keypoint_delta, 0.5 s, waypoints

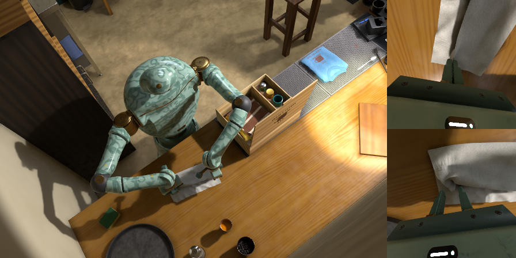R -338 1616 446, 1 100 1, 84 -1 54, 31. L -133 1623 525, -3 100 -4, -41 2 91, 2. Base. Camera 1650, -13 89 44, 99 15 0

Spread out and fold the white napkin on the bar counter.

R501513501499501500499501500 L500500500502500496498500504 B500500500
